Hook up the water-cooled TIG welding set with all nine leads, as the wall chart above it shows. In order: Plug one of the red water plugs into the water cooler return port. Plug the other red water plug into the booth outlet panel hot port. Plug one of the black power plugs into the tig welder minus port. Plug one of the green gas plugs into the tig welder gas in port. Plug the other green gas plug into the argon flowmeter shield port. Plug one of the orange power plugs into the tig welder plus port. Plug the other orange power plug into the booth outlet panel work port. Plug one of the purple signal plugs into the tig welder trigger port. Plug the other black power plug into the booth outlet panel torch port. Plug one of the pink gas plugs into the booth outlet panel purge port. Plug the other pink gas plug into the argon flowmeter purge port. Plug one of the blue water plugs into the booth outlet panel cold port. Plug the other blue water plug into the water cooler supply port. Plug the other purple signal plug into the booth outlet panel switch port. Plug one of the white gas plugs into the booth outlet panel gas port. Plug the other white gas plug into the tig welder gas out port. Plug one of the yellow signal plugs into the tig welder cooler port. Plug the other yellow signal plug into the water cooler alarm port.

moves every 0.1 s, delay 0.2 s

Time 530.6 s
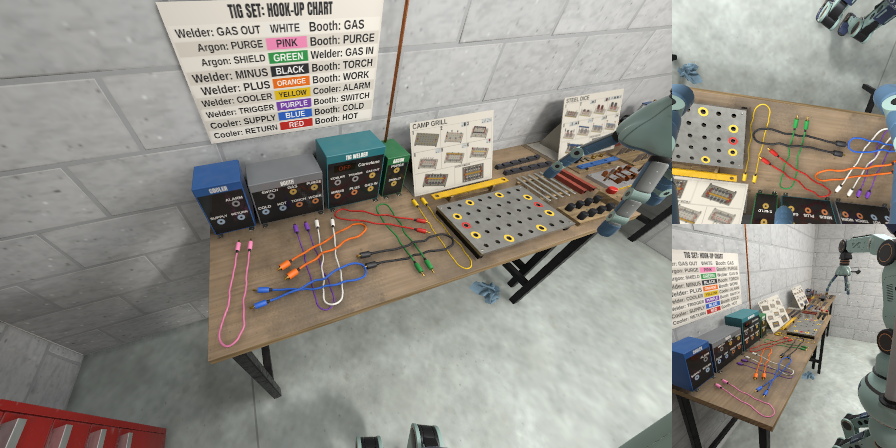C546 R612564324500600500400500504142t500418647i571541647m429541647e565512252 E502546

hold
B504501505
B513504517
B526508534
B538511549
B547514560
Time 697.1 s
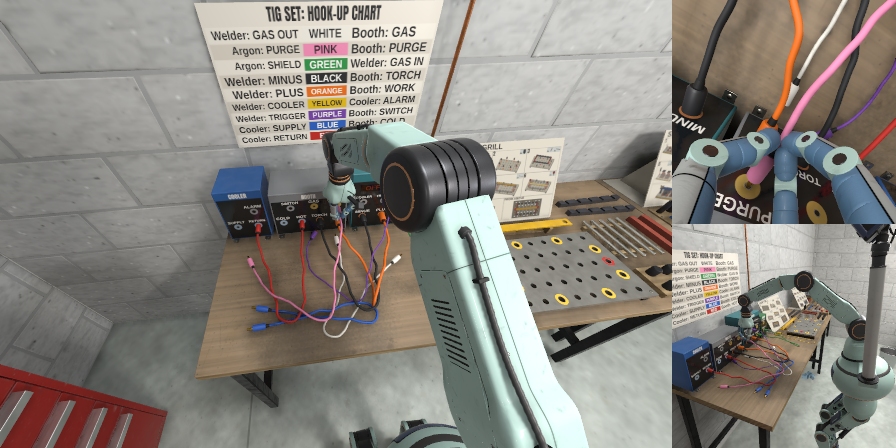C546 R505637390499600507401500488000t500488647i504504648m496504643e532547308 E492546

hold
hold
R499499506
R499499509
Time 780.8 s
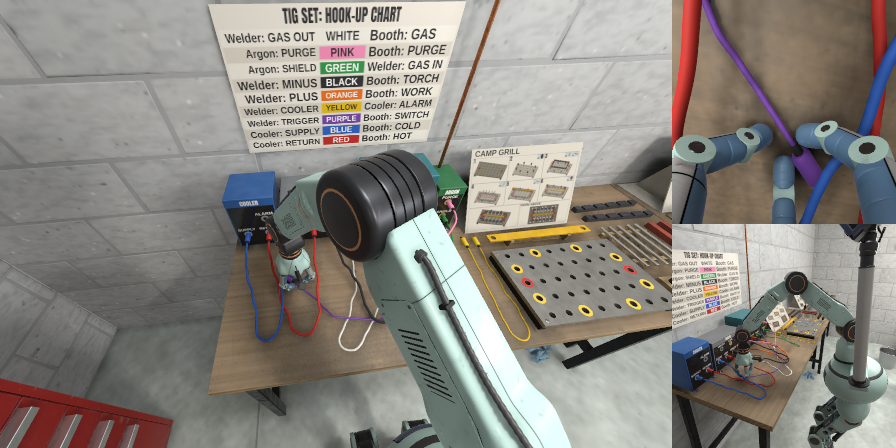C546 R472667347498600502401497514018t500483646i515509647m485508647e513545297 E492546

R500502498503500504500t500504501i495497500m506497500
R500502499503500503500t500504500i495497499m506497499
Rt500505500i494496499m506498499
Rt500505500i498498499m506497499
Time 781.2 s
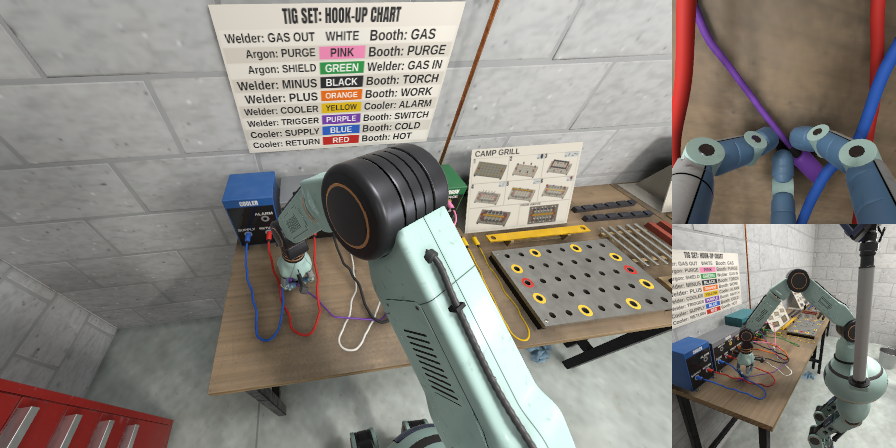C546 R472667347492599507401491513009t500487647i511507648m490505647e515542296 E492546

Rt500505500m507498499
Rt500506500m507497499
R499503500t500507499m508497498
Rt500507499
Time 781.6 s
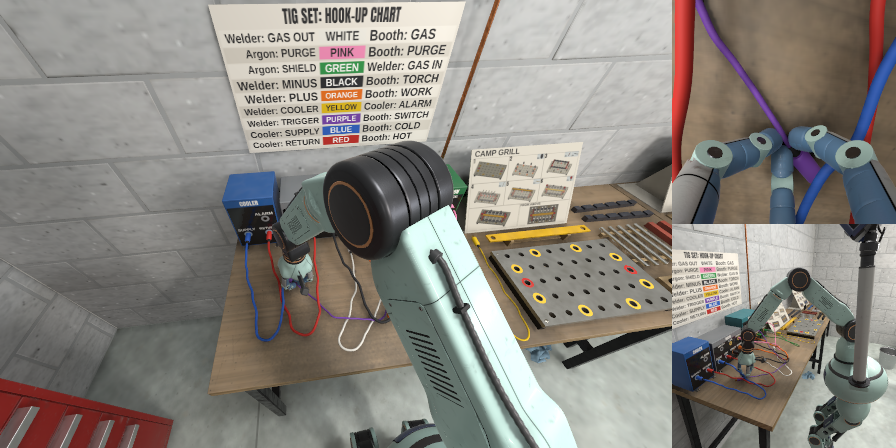C546 R472667347491599508401490513004t500491648i512507648m493503648e515542296 E492546

Rt500507499m507498498
Rt500512493i484490491m517492489
Rt500522486i472483480m529484477
Rt500528479i464478469m537479465
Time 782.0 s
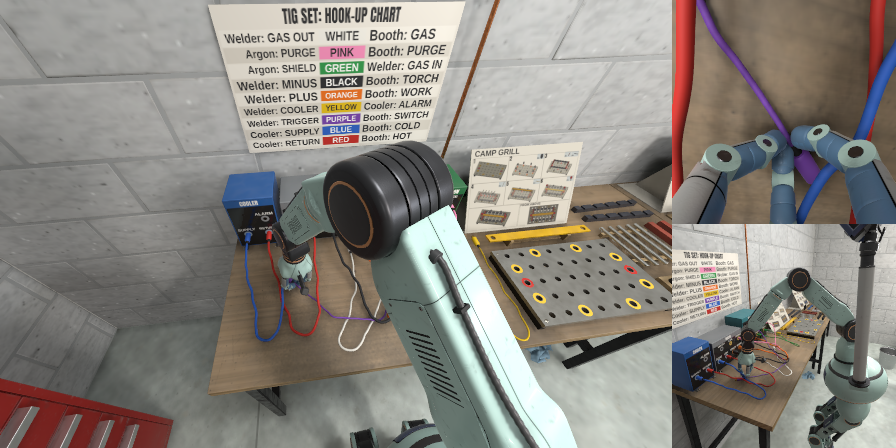C546 R472667347491599508401490513003t500494649i513509649m493504650e515542296 E492546

Ri465479470
R504502497m537480466
R508501493
R516499487
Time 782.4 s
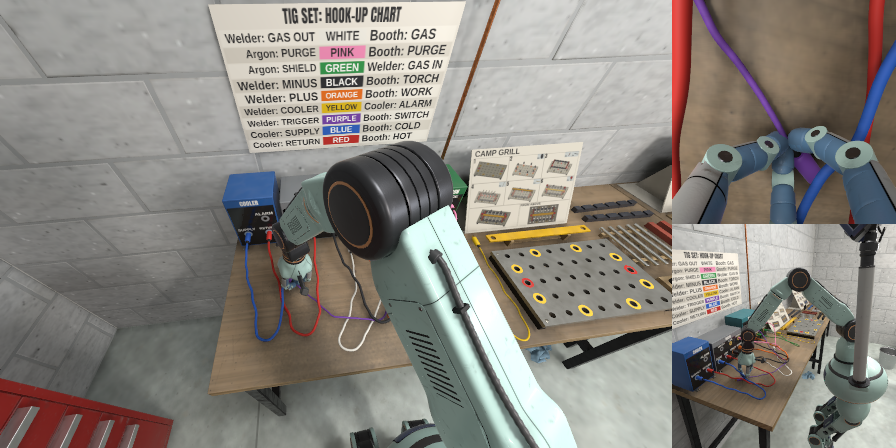C546 R472667347491599508401490513000t500495647i510507647m494503649e515542296 E492546

R523496483
R519491486
R510487492
R503487497
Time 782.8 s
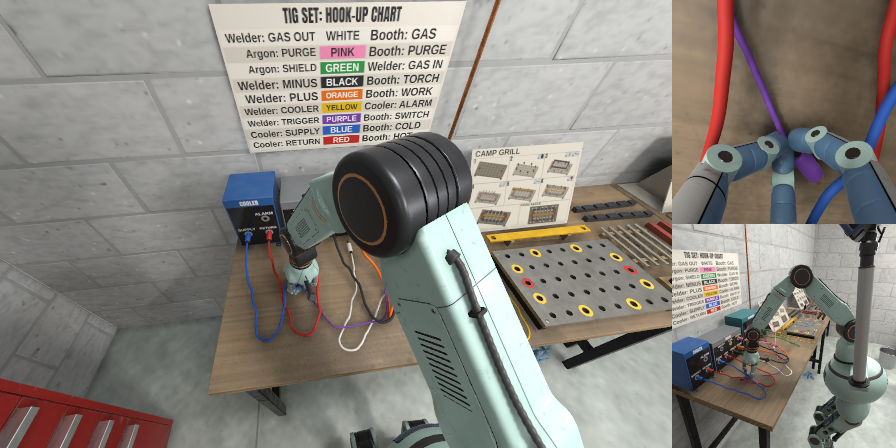C546 R480665340490599508401489513000t500495647i510507647m494503649e519536293 E492546

R500489499
R500493500499500500500
hold
hold
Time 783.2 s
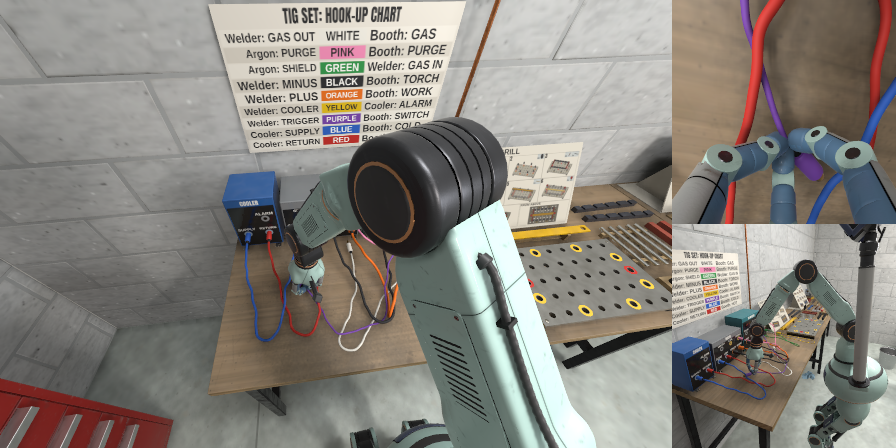C546 R481661340491599508401490513000t500496647i510507647m494503649e522533290 E492546

R500500500
R500499500
R499495501500504500500
R499490502500509500500
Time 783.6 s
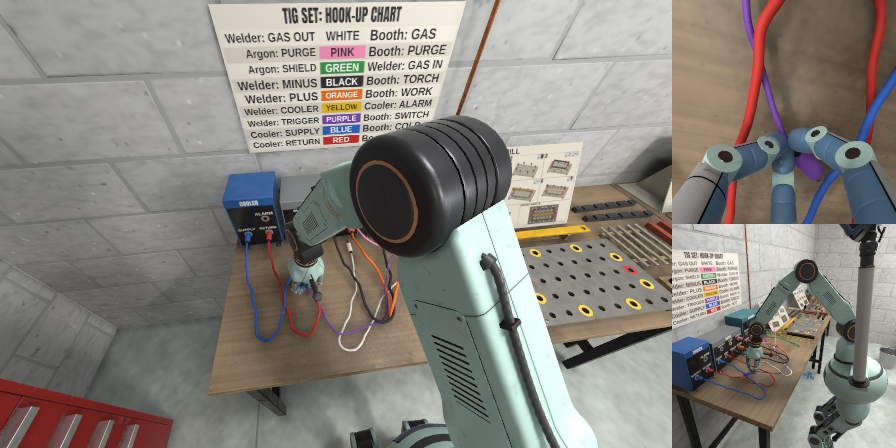C546 R481660340490599507401490513000t500496647i510507647m494503649e522533290 E492546

R499485503501513500500
R498481504501516500500
R498479505501517500500
R498479506500518500500
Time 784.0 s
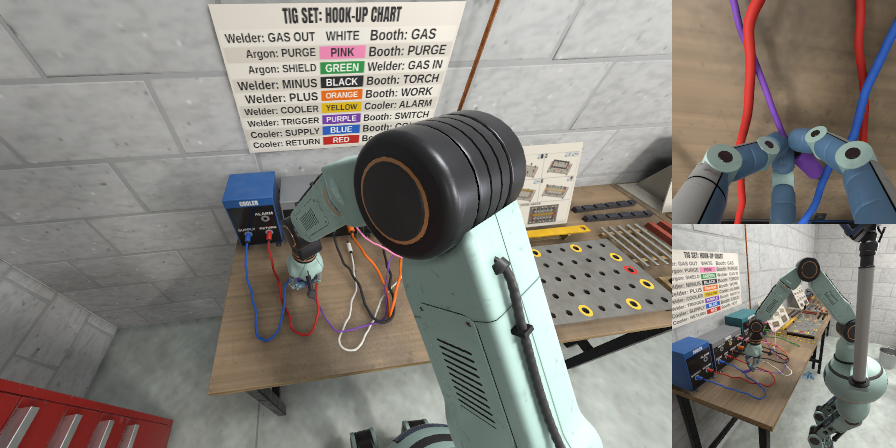C546 R480654341492599510405489531000t500496647i510507647m494503649e523531287 E492546

R498478507500518500500
R498477507501518500500
R498475509501517500500i466480471
R498471511500517500500
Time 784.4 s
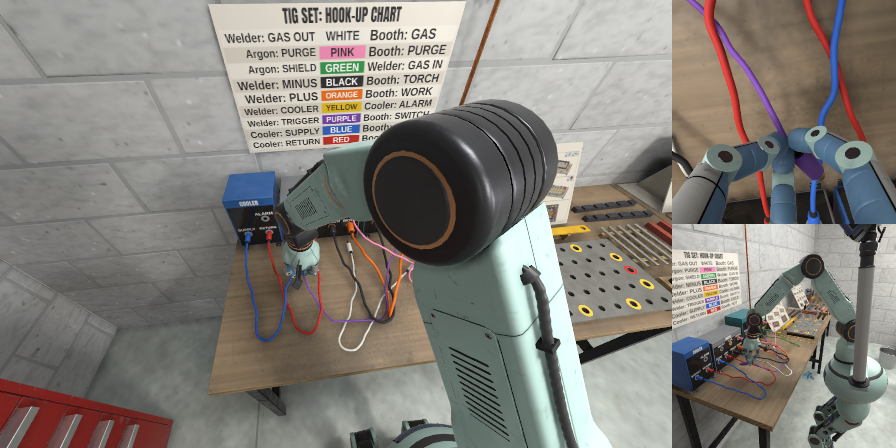C546 R480645344495599513417489555000t500496647i510506647m494503649e524528284 E492546

R499465516500516501500
R499460521501515501500
R500464527501515500500
R501477531500513500500
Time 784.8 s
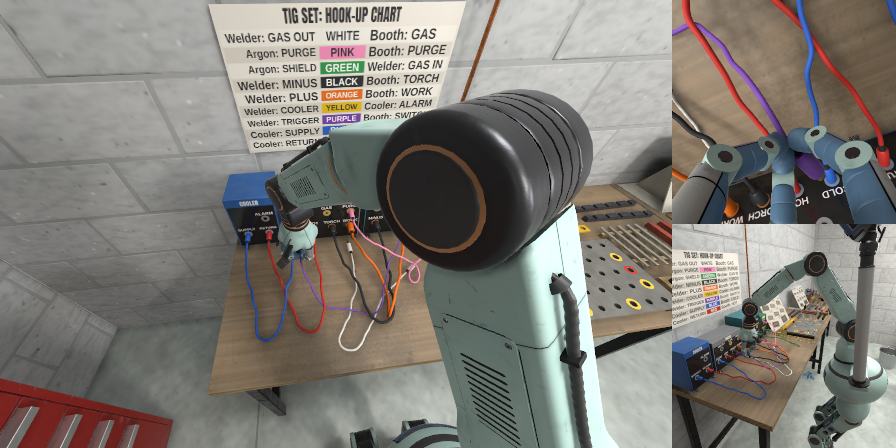C546 R479630351497599514433487573000t500496647i510506647m494503649e527525282 E492546

R501502532500509500500
R501528529
R500534527
R499526524
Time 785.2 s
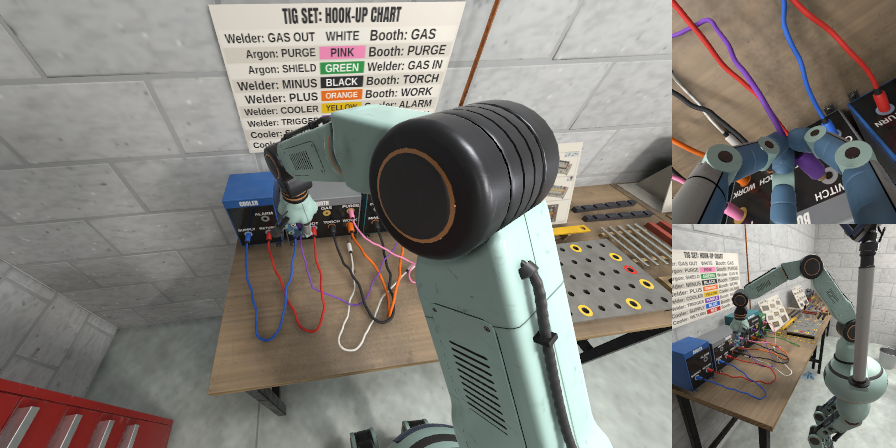C546 R480629364499599514444488582000t500496647i510506647m494503649e524532289 E492546

R499515519
R499507514
R499503507
hold
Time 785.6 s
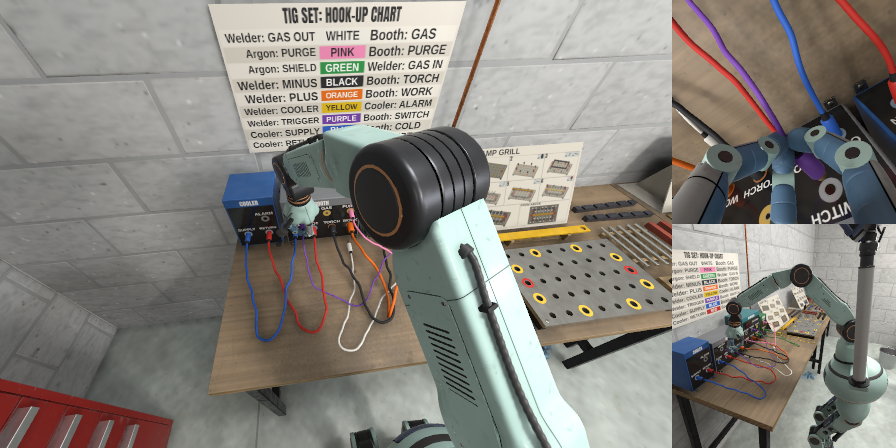C546 R479637373499599514444487582000t500496647i510506647m494503649e521539296 E492546

hold
R500499500
hold
R500499502501502500500
R499499505501504500500
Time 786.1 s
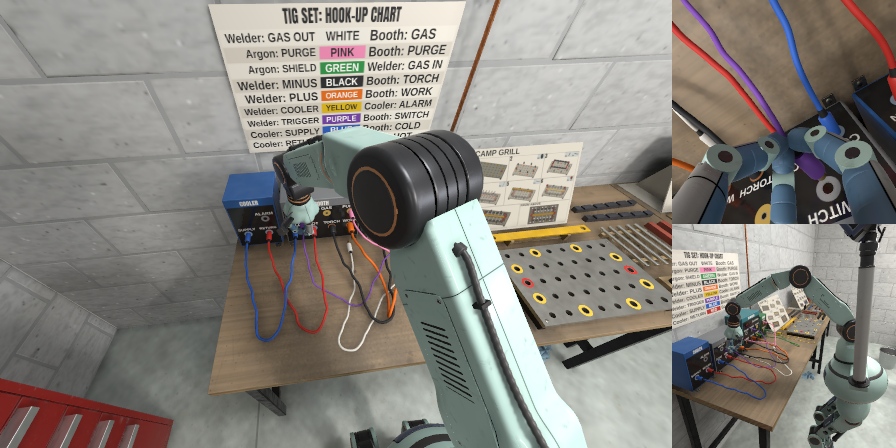C546 R479637373499599515444487582000t500496647i510506647m494503649e521539297 E492546

R499499506501503500500
R499499504
R499499504
R499500505
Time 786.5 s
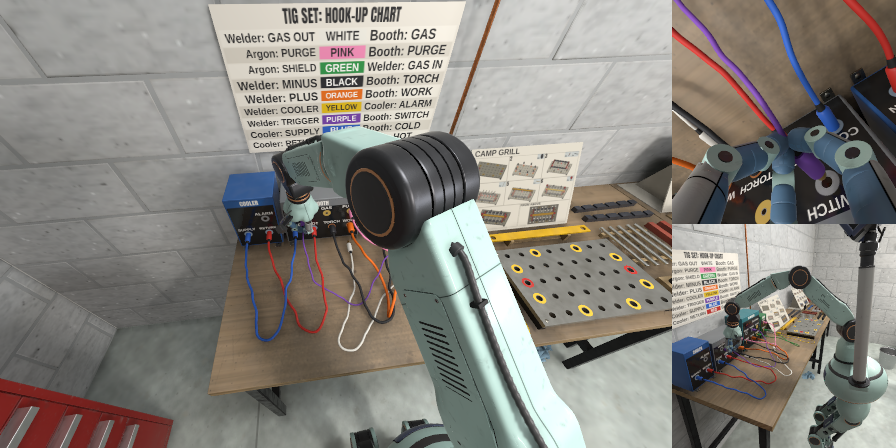C546 R479637375500599516447486583000t500496647i510506647m494503649e521540297 E492546

R500500506
R500501506
R499501506
R499500506
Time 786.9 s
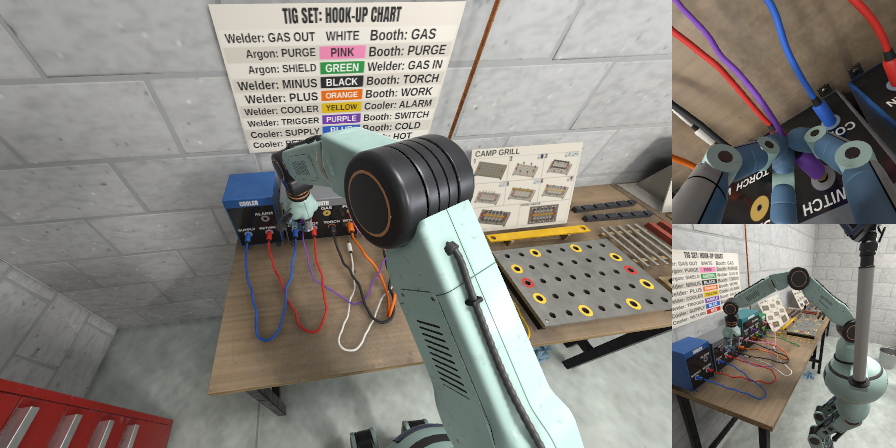C546 R479636377500599516447486583000t500496647i510506647m494503649e520542299 E492546

R499499505
R500500504
hold
hold
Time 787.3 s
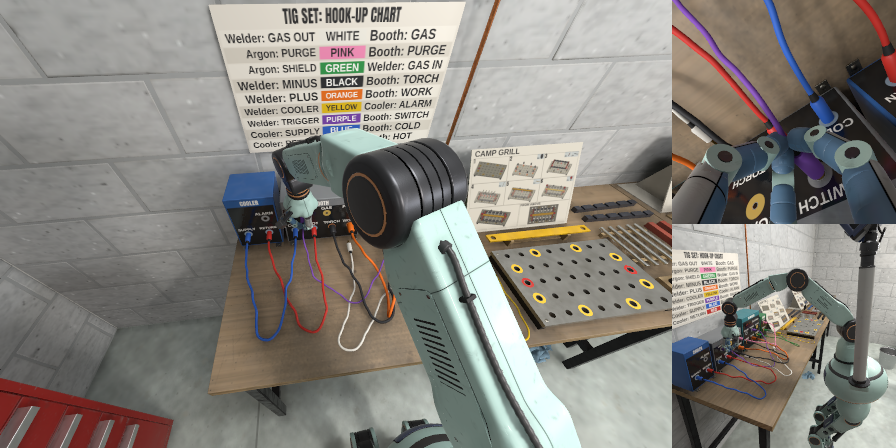C546 R478637379500599516447487583000t500496647i510506647m494502649e520543300 E492546

R499500505
R499500508
R499500510
R499500511
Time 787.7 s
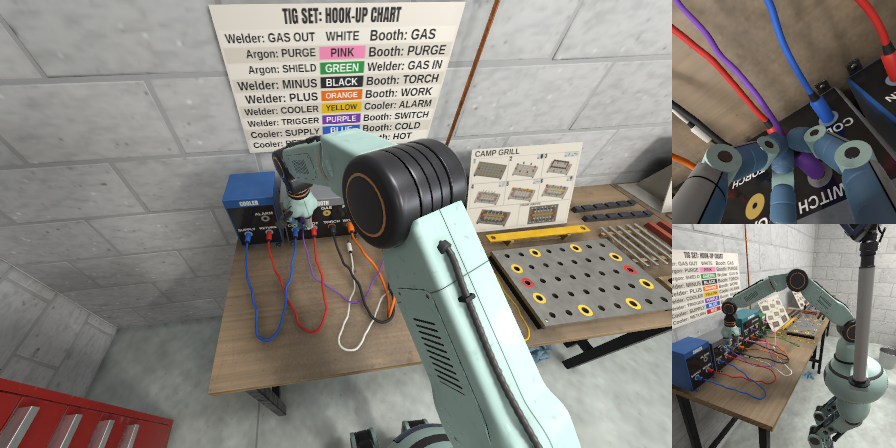C546 R478637379500599516447487584000t500495647i510505647m494502649e520544301 E492546

R499500512
R499500512
hold
hold
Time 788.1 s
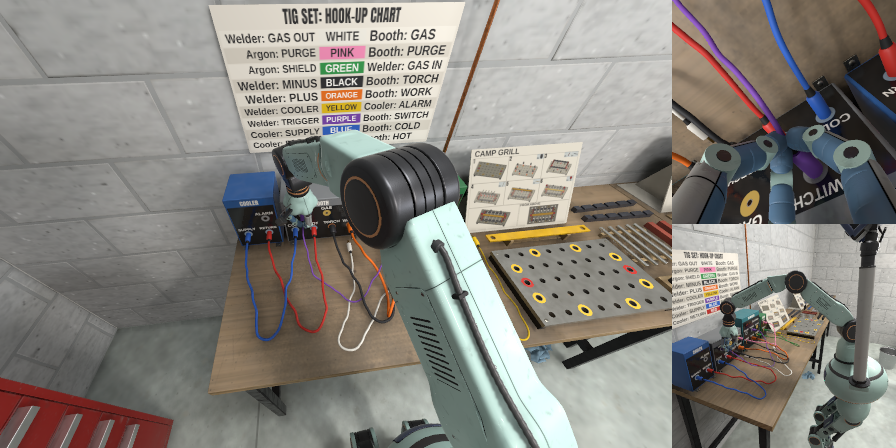C546 R478637381500599515447487584000t500494647i510504647m494501649e519546302 E492546

R500500505
R501500501
R501500499
R501500498
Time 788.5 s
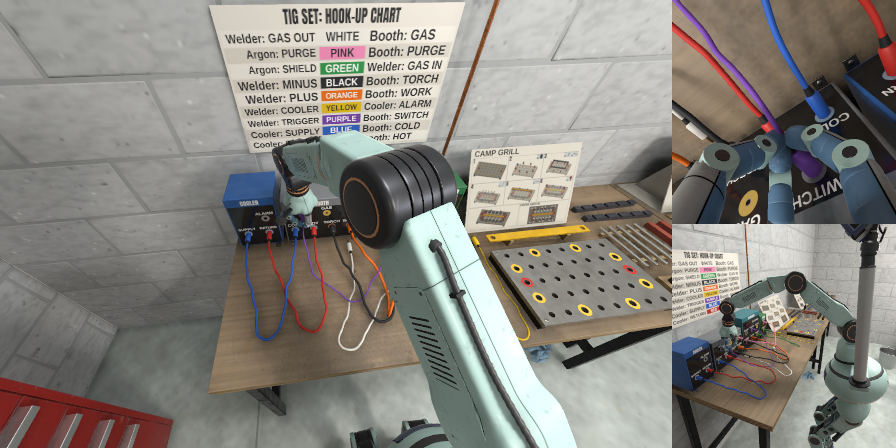C546 R478637381500599515447487584000t500494647i510504648m494500649e519545302 E492546

R501500498
hold
hold
R500500500t500528481m536481467
